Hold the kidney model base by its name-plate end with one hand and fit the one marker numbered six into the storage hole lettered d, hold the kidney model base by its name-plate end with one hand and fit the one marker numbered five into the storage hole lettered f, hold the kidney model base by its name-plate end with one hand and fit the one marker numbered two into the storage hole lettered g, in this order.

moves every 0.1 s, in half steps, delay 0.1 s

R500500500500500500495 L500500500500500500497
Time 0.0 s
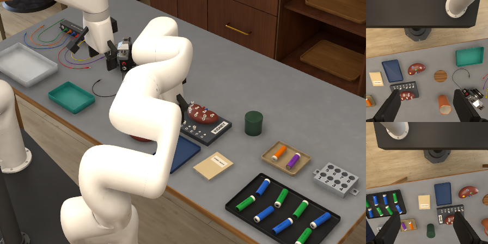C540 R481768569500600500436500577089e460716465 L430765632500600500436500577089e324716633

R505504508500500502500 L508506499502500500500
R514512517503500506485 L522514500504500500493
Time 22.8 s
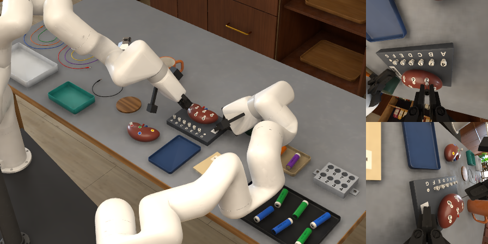C540 R518829627431568525455434560000e520774514 L491818646552585511443524579008e376718619

L524498461495504527500
L540504445494506537500
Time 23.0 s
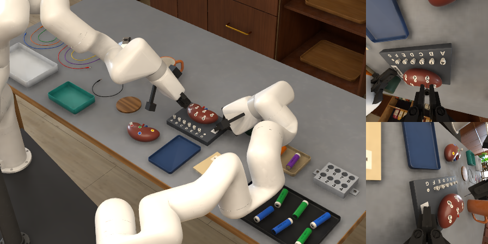C540 R518829627431569525455434560000e520774514 L490816645549586511443523579008e375717618

L540506445495506541500
L542506445493506541500
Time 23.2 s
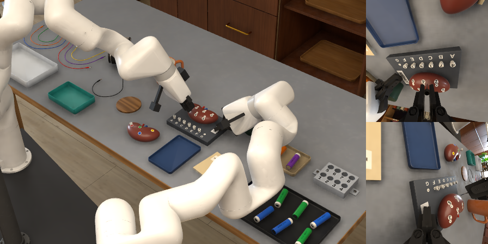C540 R518829627431568525455434560000e520774514 L494817640539592508442518579008e378719617

L542506443492506539500
L542510443492506539500
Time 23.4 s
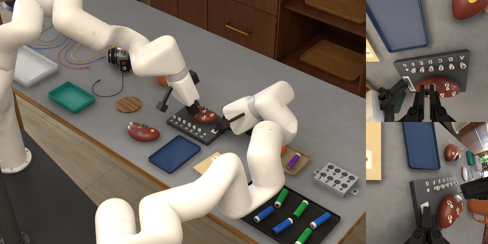C540 R518829627431568525455434560000e520774514 L498817634526596505441511580009e385723616

L538512447492506539500
L526522463495504529500
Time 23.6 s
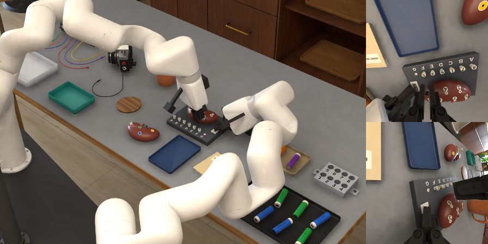C540 R518829627431568525455434560000e520774514 L503818627510599502442504581009e397732615

L514528482
L505524493498500504500
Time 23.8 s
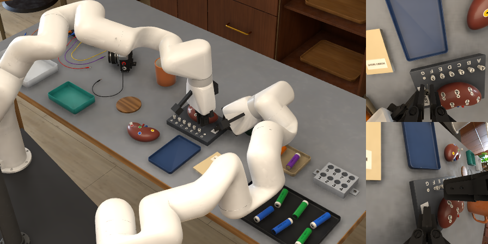C540 R518829627431568525455433560000e520774514 L505820624502600501443501582009e400735615

hold
hold
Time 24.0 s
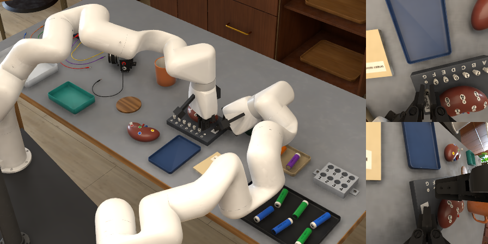C540 R518829627431568525455434560000e520774514 L506823623500600500443500582009e402738615

hold
hold
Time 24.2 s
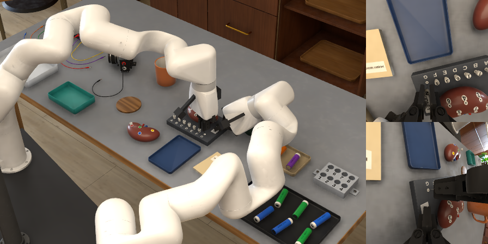C540 R518829627431568525455434560000e520774514 L506823623500600500443500582009e402738615

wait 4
L502504502500500498500
L502510502498500498500
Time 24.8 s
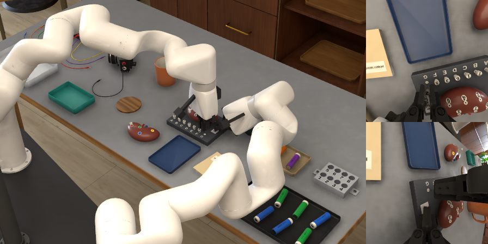C540 R518829627431568525455433560000e520774514 L506823623500600500443500582009e402738615

L500512502498500498500
L500512500
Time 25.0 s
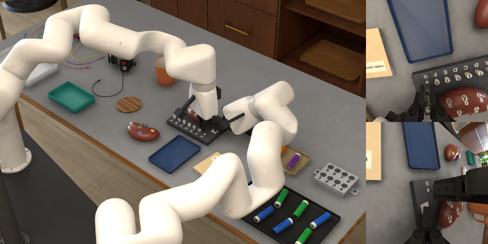C540 R518829627431568525455433560000e520774514 L506823623501600500443501582009e402738615

L500510500
L502508500
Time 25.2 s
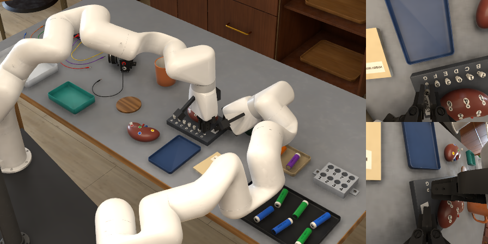C540 R518829627431568525455434560000e520774514 L506825623501600499443501582009e402738615

hold
hold
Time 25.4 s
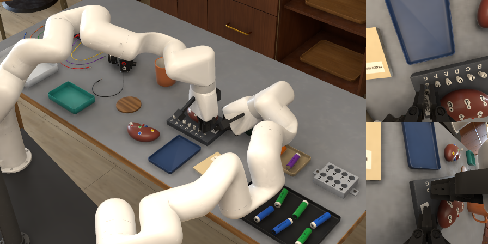C540 R518829627431568525455434560000e520774514 L506825623501600499443501582009e402738615

L500502500
hold
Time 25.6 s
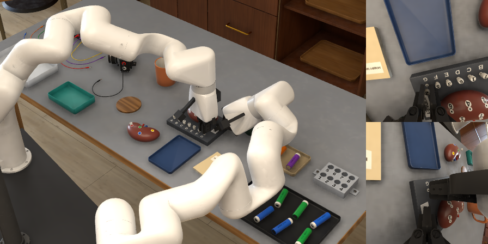C540 R518829627431568525455434560000e520774514 L506826623501600499443501582009e402738615

hold
L500504500
L500508500
L500512500
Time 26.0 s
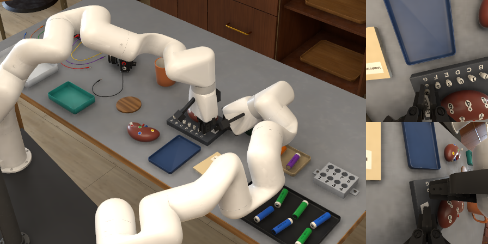C540 R518829627431568525455434560000e520774514 L506826623501600499443501582009e402738615

L500514500
L498514500
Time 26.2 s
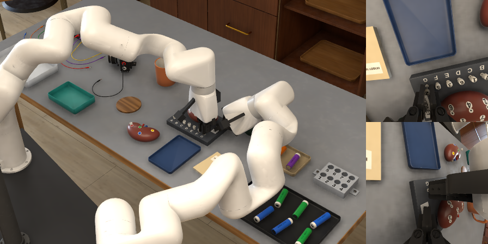C540 R518829627431568525455434560000e520774514 L506826623501600499443501582009e402738615

L498516500
L498516500
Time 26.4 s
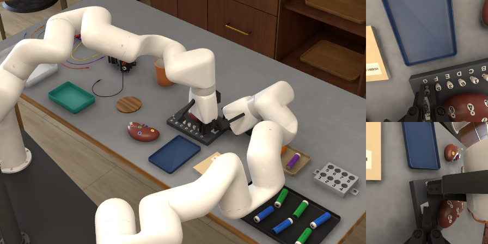C540 R518829627431568525455434560000e520774514 L506827623502600499443502582009e402738615

hold
hold
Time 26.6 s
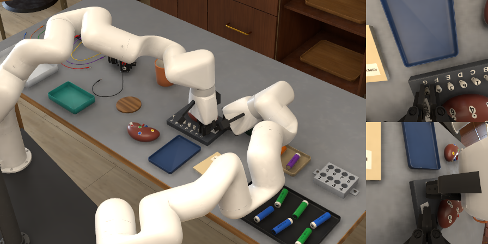C540 R518829627431568525455434560000e520774514 L506828623502600499443502582009e403738615

L500504500
L500502500500500500510
L500502500500500500505
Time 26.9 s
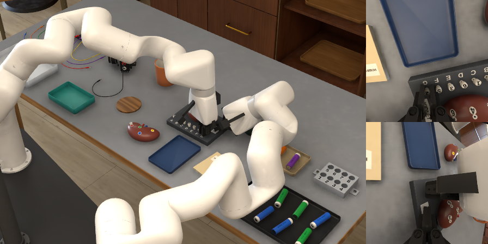C540 R518829627431568525455434560000e520774514 L506828623502600499443502582009e403738615

hold
hold
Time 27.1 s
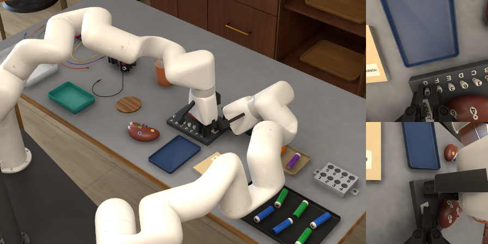C540 R518829627431568525455434560000e520774514 L506828623502600499443502582016e402738615

L502498504
L502488502
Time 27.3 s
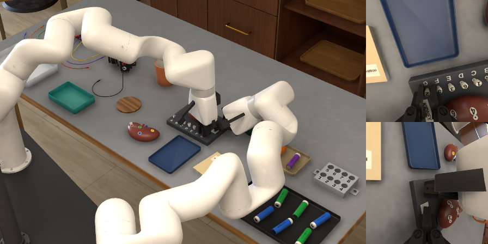C540 R518829627431568525455434560000e520774514 L506828623502600499443502582014e403738615

R500526496 L500472502500500500509
R500508498 L490452501
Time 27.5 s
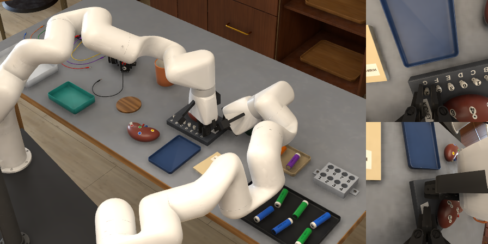C540 R518829627431568525455434560000e520774514 L506827624501600499443501582014e402738615

R500484500494500499510 L480440502500500500524
R500444500496500498509 L462436506
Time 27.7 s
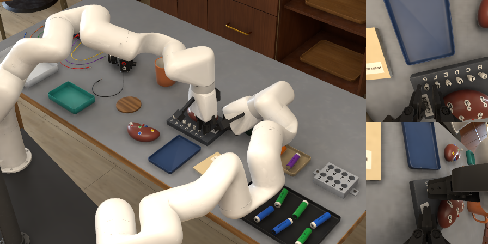C540 R518829627431569524455434560000e519774514 L505824624502600499443502582023e401736615

R502404498500502498529 L453438507500500500524
R504398483 L441440511
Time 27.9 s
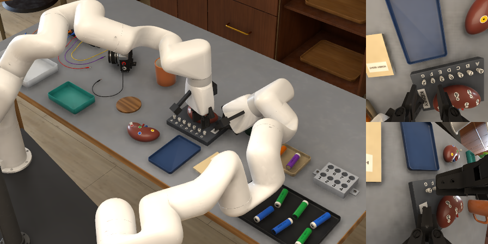C540 R518825627431569523455435562006e519772515 L502818624502600499443502582039e397732616

R506422467498500500540 L437446515500500502525
R509440457498498502534e500464468 L434450517
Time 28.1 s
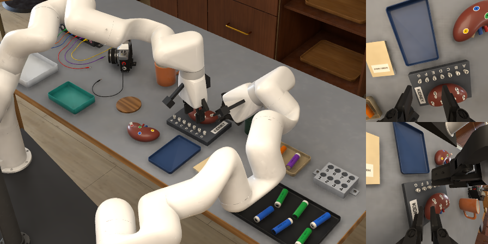C540 R518814626433570524455435561019e519768513 L497811625502600499443502582055e391727616

R511440454500498502539 L436450517500500502521
R509444451 L441454515
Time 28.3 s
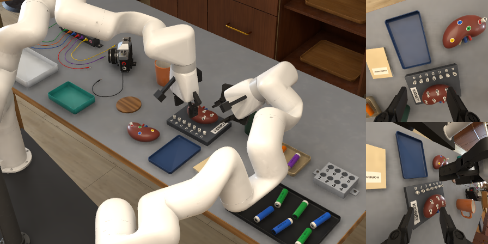C540 R519808622432570524455435562053e519764509 L490806627501600499443501582072e385723617

R511446451500500500527 L449464512500500500510
R509454457 L463474510
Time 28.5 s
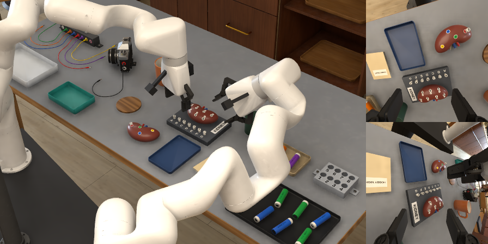C540 R521801615432569524455435561079e519760503 L483801628502600499443501582086e376718617

R505464469 L475480507
R504482483
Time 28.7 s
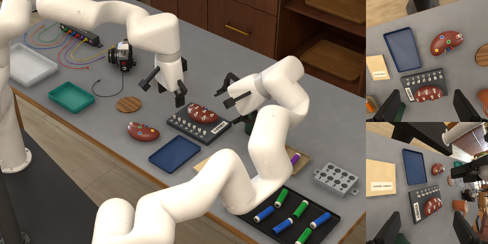C540 R521796612432570524455435561089e518758500 L479798629502600499443502582089e373717618

L494498501
hold
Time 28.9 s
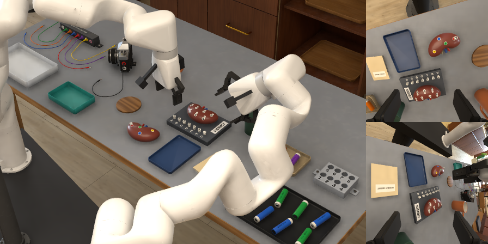C540 R522795610432570524455435561089e518757500 L478797630502600499443502582089e373716618

R500502500
L502500500
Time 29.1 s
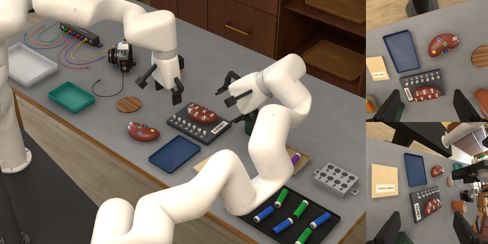C540 R522795610432570524455435561089e518758500 L478797630502600499443501582089e372716618

hold
hold
